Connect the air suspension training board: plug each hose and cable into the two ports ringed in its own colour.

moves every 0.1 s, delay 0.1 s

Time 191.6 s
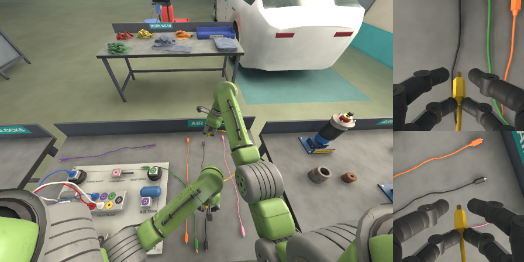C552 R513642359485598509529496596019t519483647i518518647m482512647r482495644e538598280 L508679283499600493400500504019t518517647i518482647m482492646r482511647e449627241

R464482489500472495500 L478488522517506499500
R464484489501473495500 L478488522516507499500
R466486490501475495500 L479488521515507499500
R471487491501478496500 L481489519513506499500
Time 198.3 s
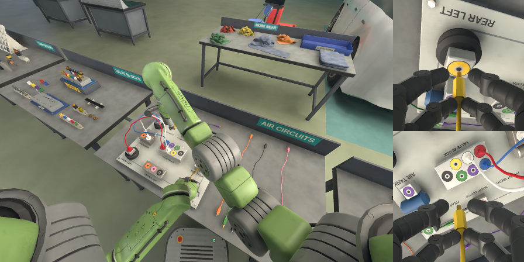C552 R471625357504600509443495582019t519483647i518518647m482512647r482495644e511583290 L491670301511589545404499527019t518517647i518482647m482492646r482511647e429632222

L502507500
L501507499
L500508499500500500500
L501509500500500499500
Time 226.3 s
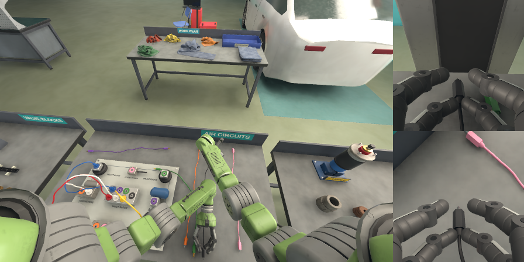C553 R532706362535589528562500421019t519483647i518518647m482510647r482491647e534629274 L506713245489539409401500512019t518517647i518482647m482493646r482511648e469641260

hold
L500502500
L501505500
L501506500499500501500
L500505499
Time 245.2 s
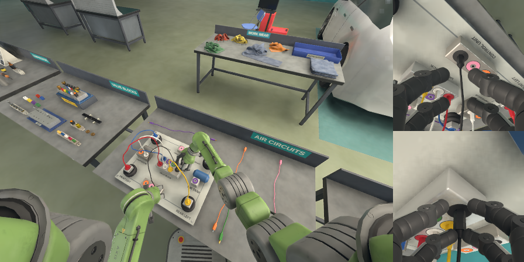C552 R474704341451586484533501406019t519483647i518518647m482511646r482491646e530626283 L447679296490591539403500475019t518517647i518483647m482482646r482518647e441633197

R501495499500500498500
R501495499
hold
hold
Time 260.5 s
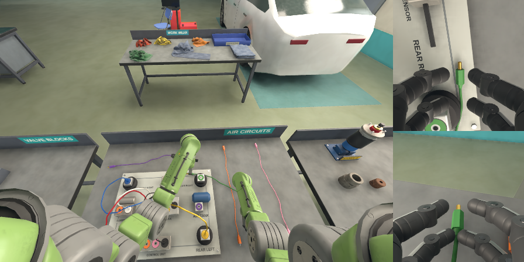C552 R570710257526553420405500469019t519483647i518518647m482506644r482488647e549630248 L486698335490599501512500599019t518517647i518483647m482482646r482518647e459641264

R510493508506483503500 L499523500501501504500
R509494506504486503500 L500519500
R507495505503489502500 L500514499
R504497503502494501500 L499507499501500500500
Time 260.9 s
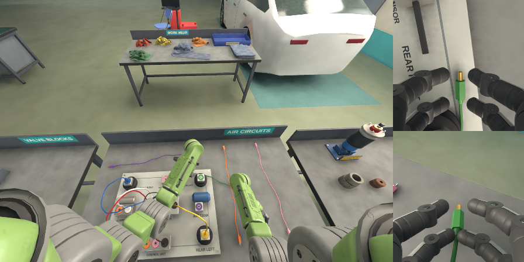C552 R575708261541561432414500448019t519483647i518518647m482506644r482488647e547630239 L486708335485599501513501599019t518517647i518483647m482482646r482518647e461643265

R501499501501498500500 L499502499
R499500499
hold
L500500499
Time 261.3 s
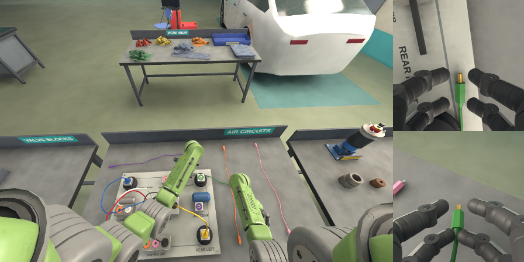C552 R575708262543562434416500445019t519483647i518518647m482506644r482488647e547630237 L486709335485599502513500599019t518517647i518483647m482482646r482518647e461643265

L500502500
L500504500500499500500
L500505501
L500505501500499500500
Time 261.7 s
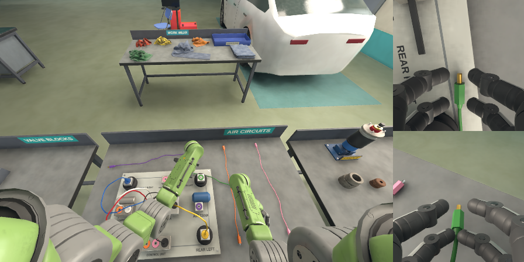C552 R575708262543562434416500445019t519483647i518518647m482506644r482488647e547630237 L486710336485599502512500599019t518517647i518483647m482482646r482518647e461643265

L500505500
L500505500
L500505499
L500505499
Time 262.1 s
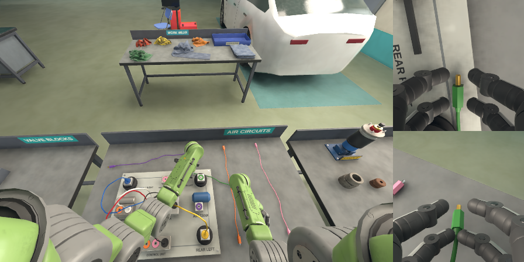C552 R575708262543562434416500445019t519483647i518518647m482506644r482488647e547630237 L486713336485599502512500599019t518517647i518483647m482482646r482518647e461643266

L500505499
L499505499
L499506499
L499505499
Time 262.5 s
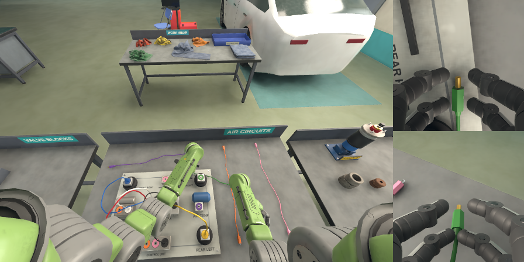C552 R575708262543562434416500445019t519483647i518518647m482506644r482488647e547630237 L486715336485599502512500599019t518517647i518483647m482482646r482518647e461643266

L500504499
L500503499
hold
hold
Lm500511499r500489499
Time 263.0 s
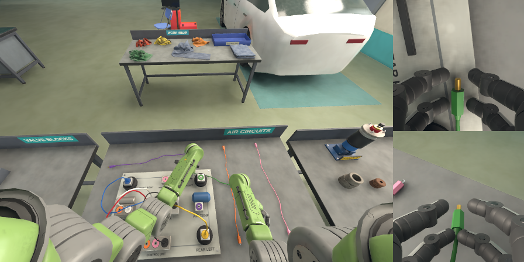C552 R575708262543562434416500445019t519483647i518518647m482506644r482488647e548630237 L486717336485599502512500599019t518517647i518483647m482483646r482517646e462643267

Lm500519495r500481495
L499501499
Lr500486496
hold
hold
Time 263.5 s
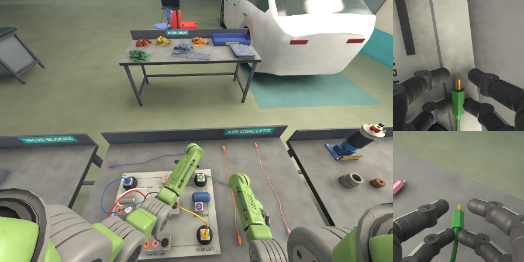C552 R575708262543562434416500445019t519483647i518518647m482506644r482488647e547630237 L486717336485599502512500599019t518517647i518483647m482488647r482512647e461643267

Lr500487495
L499502498500500501500
hold
hold
R500496502 L499496500500500500500
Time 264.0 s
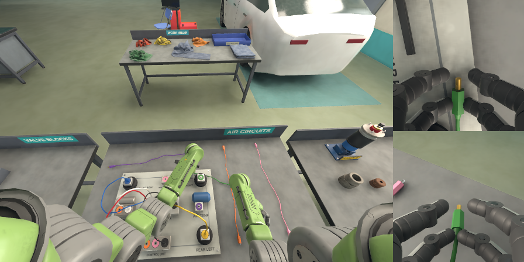C552 R575708262543562434416500445019t519483647i518518647m482506644r482488647e547630237 L486716336485599503512499599019t518517647i518483647m482488647r482512647e461643267

R501493505500499500500 L499490502
R501489508501497500500 L497483505
R500487512501496500500 L494481505500501500500
R500483518501494500500 L491479507500502500500
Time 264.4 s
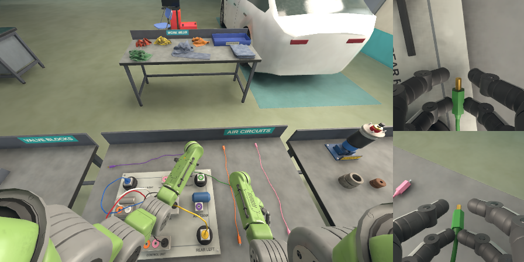C553 R576704265545562436418500443019t519483647i518518647m482506644r482488647e547629237 L485712338485599503512499599019t518517647i518483647m482487647r482512647e461643267

R500480524501491500500 L488478510500502500500
R499478532501488501500 L484475514500503500500
R498476538501486501500e498491515 L480475515500503500500e498497505
R496474544501483502500e497492516 L476474518500504500500e496495512
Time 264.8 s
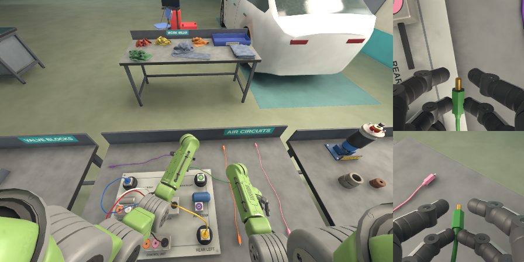C552 R576696277553563443427500432019t519483647i518518647m482506644r482488647e547627240 L480702343485599503516499599019t518517647i518483647m482487647r482512647e460641269

R496472548502481502500e497496515 L473474519500504501500
R495472551502479502500 L472473520500504501500
R495472553502478502500 L471474520500504500500
R494473553502479502500 L471475520500505500500
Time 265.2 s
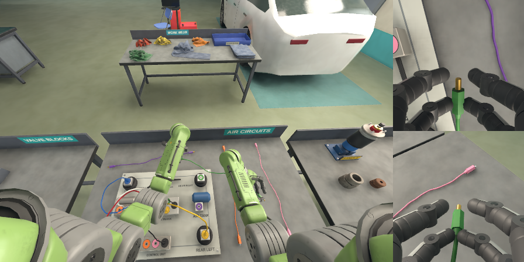C553 R575685298564566461449500414019t519483647i518518647m482506644r482488647e546625247 L469692351485599504521499598019t518517647i518483647m482488647r482512647e458639273

R494474552501480503500 L472477519500505501500
R494476549501481503500 L476479517500504501500
R495478545501483502500 L479481514500503500500
R495481539501486501500 L482482512500503500500
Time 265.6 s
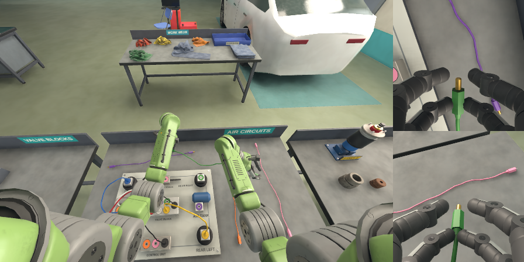C553 R573675320570569481474499403019t519483647i518518647m482506644r482488647e544626255 L458683359485599505527500596019t518517647i518483647m482488647r482512647e456635280

R495484532501489501500 L486484509
R496488526501492501500 L490487505500501501500
R496490520501495501500 L494490503500501501500
R497493514501497501500 L497491501
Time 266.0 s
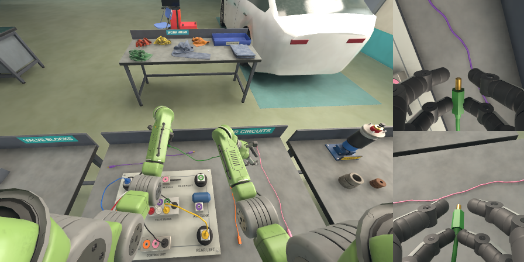C553 R571669334571570491488500401019t519483647i518518647m482506644r482488647e542625263 L453677363485599505530500595019t518517647i518483647m482488647r482512647e454632284

R498495510 L499493500
L499496499
hold
L500499499
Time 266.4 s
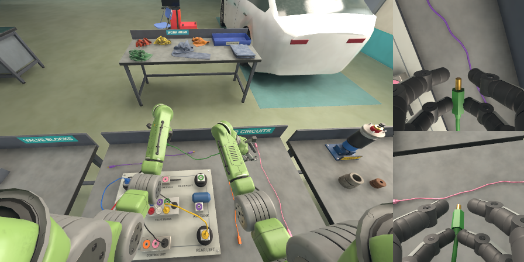C553 R571667338570571493490500400019t519483647i518518647m482506644r482488647e542624266 L452675363485599505530500595019t518517647i518483647m482488647r482512647e454632285

R500499499
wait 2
B500496498
B499485493
B497470486
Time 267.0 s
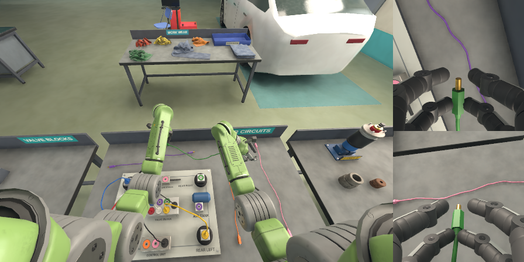C553 R571667338571571493490500400019t519483647i518518647m482506644r482488647e542624266 L452675363485599505530500595019t518517647i518483647m482488647r482512647e454631285

B495458480
B495453477
B495455479
B496464483
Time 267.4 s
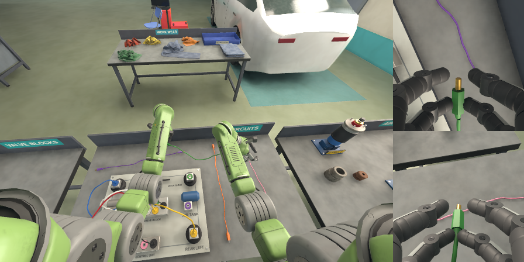C553 R572667338570571493490500400019t519483647i518518647m482506644r482488647e544624265 L453675363485599505530500595019t518517647i518483647m482488647r482512647e456631285

L493501499500500499500 B498479490
hold
hold
hold
